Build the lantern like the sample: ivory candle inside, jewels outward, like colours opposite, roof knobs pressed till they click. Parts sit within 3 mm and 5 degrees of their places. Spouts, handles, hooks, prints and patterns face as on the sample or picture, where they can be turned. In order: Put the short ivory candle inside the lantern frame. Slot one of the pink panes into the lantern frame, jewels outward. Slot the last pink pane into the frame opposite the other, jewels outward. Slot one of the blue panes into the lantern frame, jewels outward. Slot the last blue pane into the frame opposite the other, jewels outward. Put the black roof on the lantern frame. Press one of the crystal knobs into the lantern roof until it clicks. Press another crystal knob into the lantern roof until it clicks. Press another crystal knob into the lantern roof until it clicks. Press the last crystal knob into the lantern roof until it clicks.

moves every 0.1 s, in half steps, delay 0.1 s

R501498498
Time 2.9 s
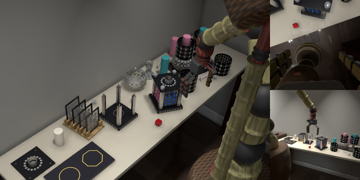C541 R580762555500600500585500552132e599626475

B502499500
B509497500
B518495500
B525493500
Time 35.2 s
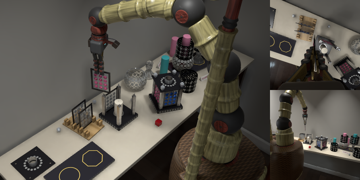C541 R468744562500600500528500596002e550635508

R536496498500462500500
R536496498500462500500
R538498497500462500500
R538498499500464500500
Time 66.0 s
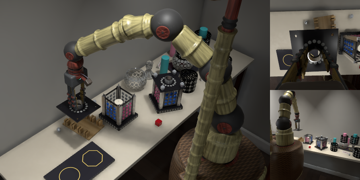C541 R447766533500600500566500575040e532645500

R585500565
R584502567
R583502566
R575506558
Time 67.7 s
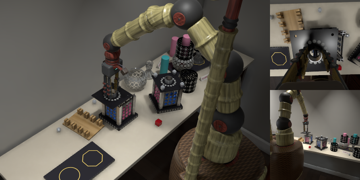C541 R481774562500600500566500575040e549640512

R531500533
R530502532
R524502526
R516506518
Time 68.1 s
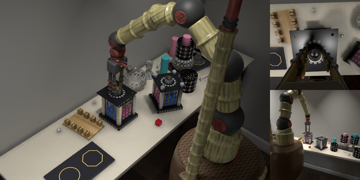C541 R487775569500600500566500575040e551640516

R512510512
R507512505
R504514500
R503516499
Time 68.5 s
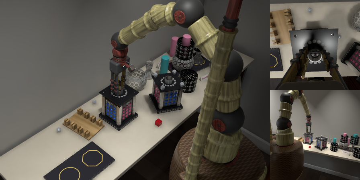C541 R489778572500600500566500575040e551642518

R503516499
R503512499
R503506499
R504500500
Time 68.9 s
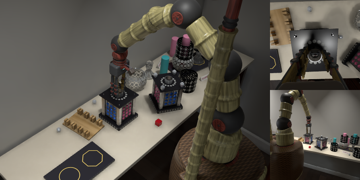C541 R489782572500600500566500575040e549643519

R504500500
hold
hold
R503500499500500500512
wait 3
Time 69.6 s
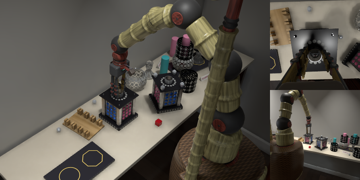C541 R489782572500600500566500575040e549644519

hold
hold
hold
hold
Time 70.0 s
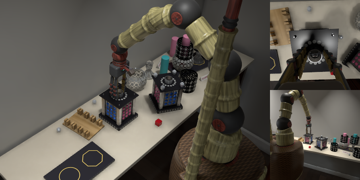C541 R489783572500600500566500575052e549644519

R503490499
R503480499
R508462506
R516446518
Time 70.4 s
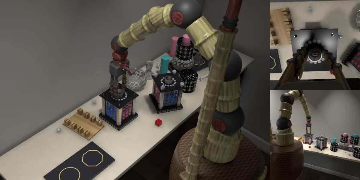C541 R489781572500600500566500575052e550643519

R530446541500500500490
R545464567
R556488583
R557510585
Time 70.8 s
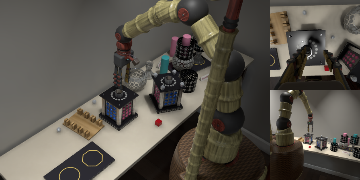C541 R495771580500600501566500575052e555640520

R551534574
R541560557
R531582539
R520592524
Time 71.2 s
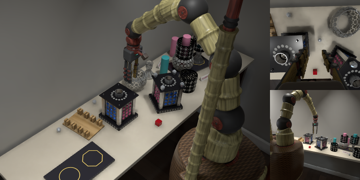C541 R506781598500600500566500575042e556648533

R510592513
R505584504
R504572500
R503556499
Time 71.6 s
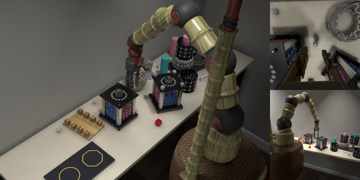C541 R508801601500600500566500575042e551658541

R503544497
R502532496
R501520498
Re488508519
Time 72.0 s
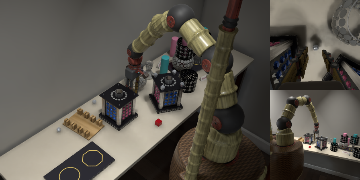C541 R508810601500600500566500575042e550662544

R503500499
hold
hold
R502494501
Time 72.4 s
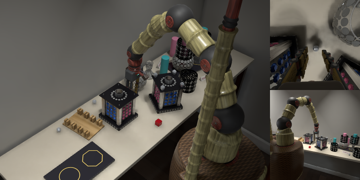C541 R508811601500600500566499575042e549662544

hold
hold
R501508503
R501522507500500500460
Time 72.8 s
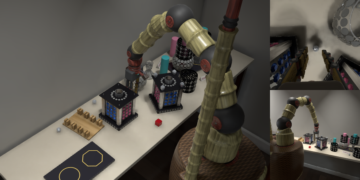C541 R508811601500600501566499575042e549662544

R501534507500500500460
R502536505499500502460
R502522501
R503506499
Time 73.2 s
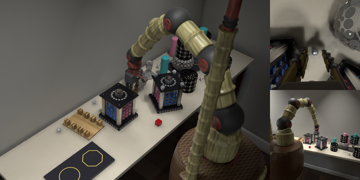C541 R508819603500600500566500575041e547668548

R503498499500500500461
hold
hold
hold
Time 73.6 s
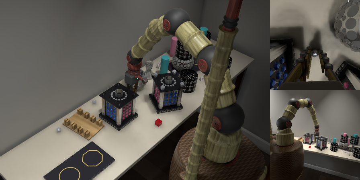C541 R508819603500600500566500575022e547668548

hold
hold
hold
R503486499
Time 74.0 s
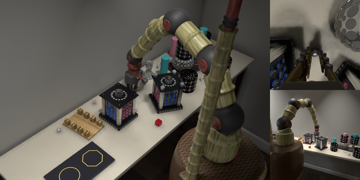C541 R508819603500600500566500575021e547668548

R503470497
R501442498
R502418496
R500400496
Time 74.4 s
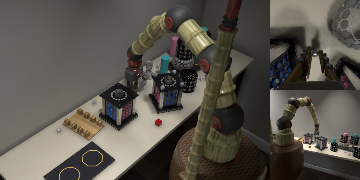C541 R508811602500600500566500575021e548664546

R499394491
R497394486
R495394481
R493396471
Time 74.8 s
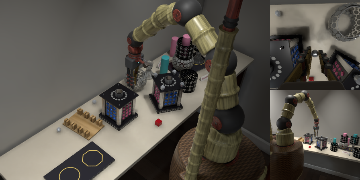C541 R507789600499600500566500575021e554651537

R491400461
R484410447
R479422432
R475444417
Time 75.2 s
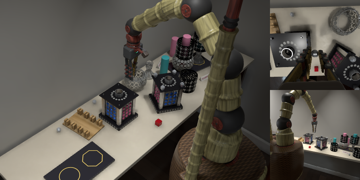C541 R504769590500600501566500575021e559640525

R470466409
R468486403
R468498403
R473506412
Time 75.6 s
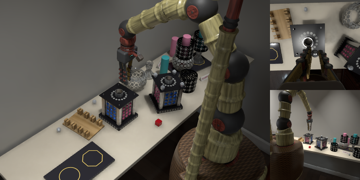C541 R497763570500600501566499575021e560634513

R477510422
R481516437
R486520452
R491520470
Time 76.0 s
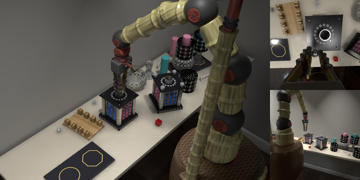C541 R491767554500600500566500575021e559633505

R499520482
R501512492
hold
R503498499
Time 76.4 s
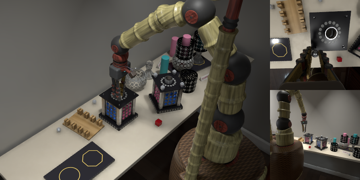C541 R490770552500600500566500575021e557634505

hold
hold
hold
R502508501
R504520502
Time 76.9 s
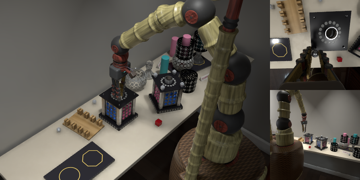C541 R490771552500600500566500575021e557634506

R504528502
R503530503
R504526502
R503520499502500501500
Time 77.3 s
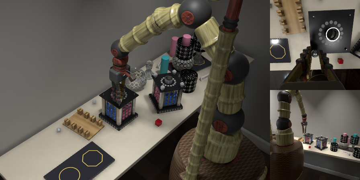C541 R490776552500600500566500575021e554636508

R503518497
R503520497
R502520501
R502526501
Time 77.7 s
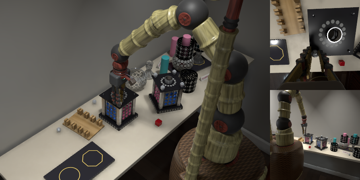C541 R490781552500600500566500575021e552638509

hold
hold
R502516501
R502506501
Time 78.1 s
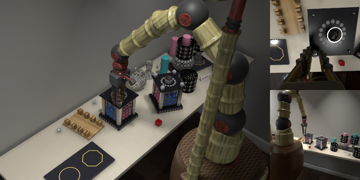C541 R490781552500600500566500575021e551639510

R502500501
R502494501
hold
hold
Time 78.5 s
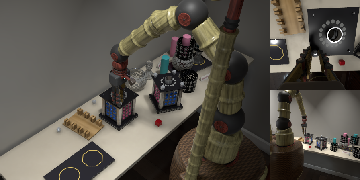C541 R490781552500600500566500575021e552638509

R502492501502500501512
hold
hold
hold
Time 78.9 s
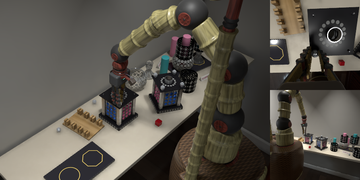C541 R490780552500600500566500575022e553638509

hold
hold
R503492499
R503480499
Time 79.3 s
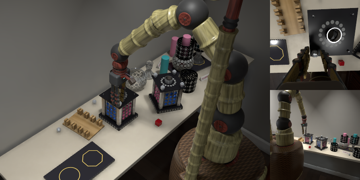C541 R490780552500600501566499575033e553637508

R494460498499498502500
R476444494500492500500
R450444489500486500509
R420458483498480499500
